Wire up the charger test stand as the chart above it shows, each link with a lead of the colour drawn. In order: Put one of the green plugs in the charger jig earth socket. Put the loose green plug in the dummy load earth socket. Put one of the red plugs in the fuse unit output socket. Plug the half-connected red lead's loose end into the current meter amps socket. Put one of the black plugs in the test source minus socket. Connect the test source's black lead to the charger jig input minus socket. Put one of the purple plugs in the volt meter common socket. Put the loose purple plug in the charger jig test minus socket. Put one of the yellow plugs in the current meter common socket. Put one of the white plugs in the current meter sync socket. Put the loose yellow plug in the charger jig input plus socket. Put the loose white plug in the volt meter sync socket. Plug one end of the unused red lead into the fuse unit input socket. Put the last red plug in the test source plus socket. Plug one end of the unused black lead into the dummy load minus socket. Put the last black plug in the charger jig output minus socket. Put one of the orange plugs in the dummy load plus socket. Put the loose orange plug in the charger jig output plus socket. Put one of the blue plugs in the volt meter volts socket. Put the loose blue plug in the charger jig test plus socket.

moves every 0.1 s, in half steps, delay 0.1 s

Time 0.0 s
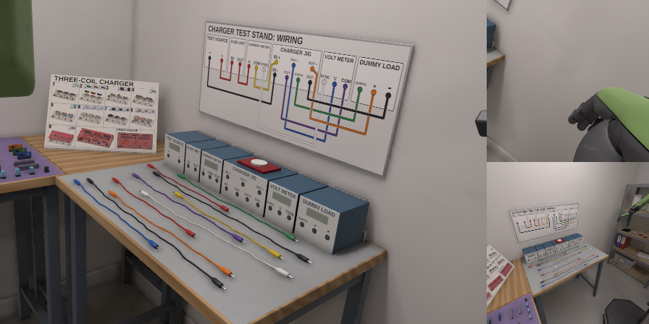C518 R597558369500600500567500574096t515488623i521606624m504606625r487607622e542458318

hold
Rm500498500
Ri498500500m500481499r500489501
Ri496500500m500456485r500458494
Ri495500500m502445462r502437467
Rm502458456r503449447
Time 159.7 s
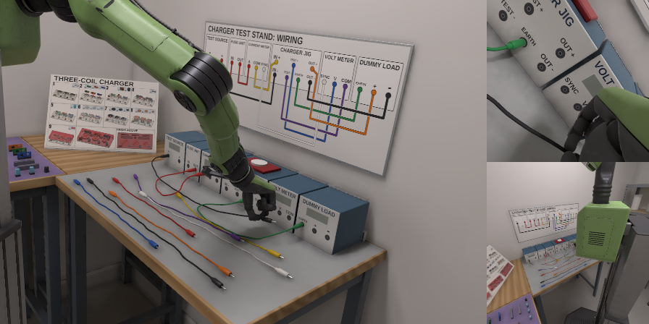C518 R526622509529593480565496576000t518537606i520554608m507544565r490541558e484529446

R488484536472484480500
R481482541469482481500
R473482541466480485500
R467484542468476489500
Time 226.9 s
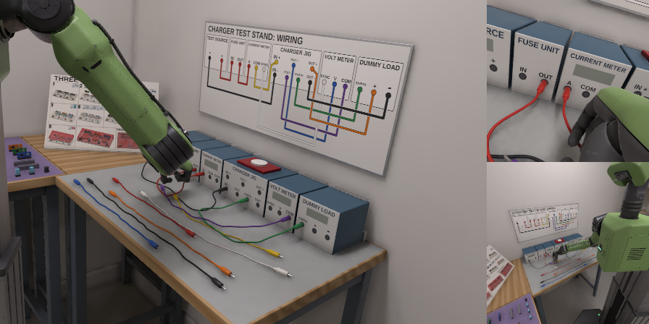C518 R461622563489595529586494551006t517532606i518562607m506544574r490541566e469565466

Rt500500501
Rt500499500
R500500500
B500500501
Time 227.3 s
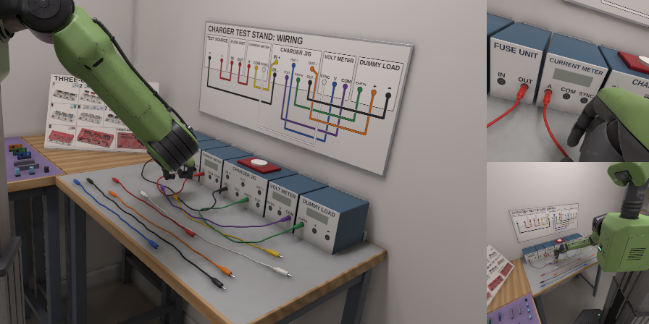C518 R463620561492595529589494546007t517531606i518562608m506543575r490541566e470564467

B500500511
B500500528
R498500502 B500500543
B500500546
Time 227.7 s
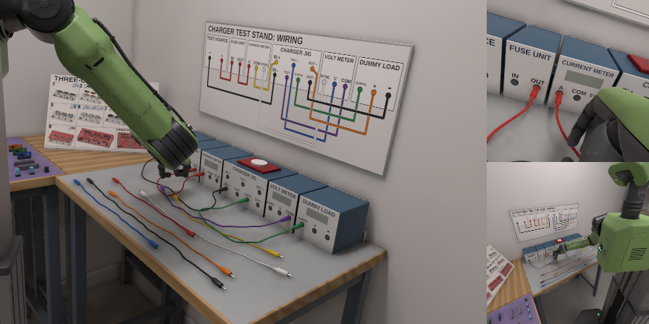C518 R454620567490595528585494552007t517531606i518562608m506543575r490541566e468564473

R497500504 B500500535
R500500500 B500500517
R503500496
hold
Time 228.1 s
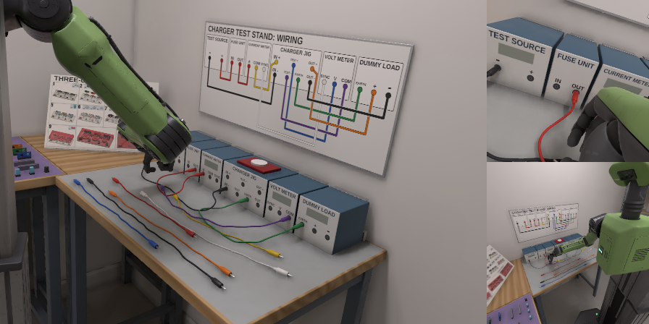C518 R445620572488595527582494557007t517531606i518562608m506543575r490541566e465564479

hold
hold
hold
hold
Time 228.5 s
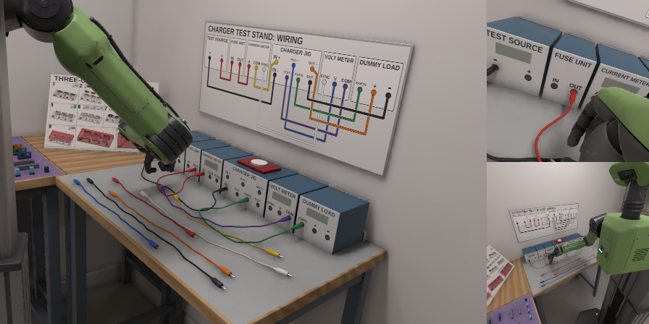C518 R446620572488595527582494557007t517531606i518562608m506543575r490541566e465564479

R502500498500502500500
R510500490498512500500
R519500479494524499500
R525506470492532498500
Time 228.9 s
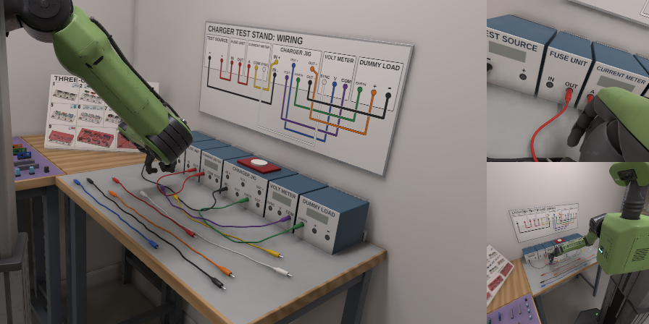C518 R448620570491596527586494550007t517531606i518563608m506543575r490541566e465564479

R523514466492534500500
R521516466492530500500
R516514471492524498500
R510508482
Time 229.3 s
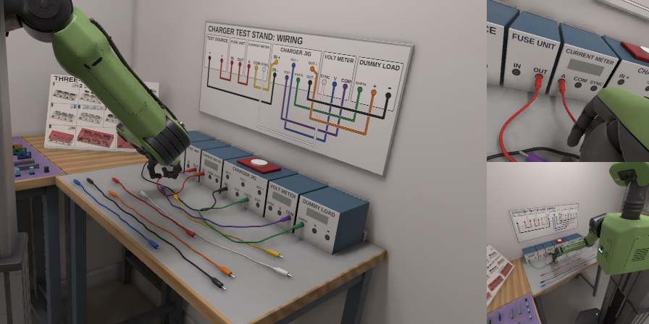C518 R453623563496597523595497532007t517531606i518562608m506543575r490541566e464566478

R501504494498504500500
hold
hold
R498518510501500504500
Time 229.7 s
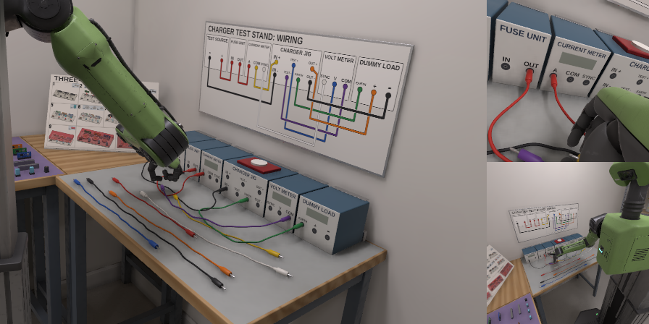C518 R453624562496598522595497530007t517531606i518562608m506543575r490541566e463566478

R496536518500500508500
R494546517500500508500
R493544513498500508500
R496536509499500506500
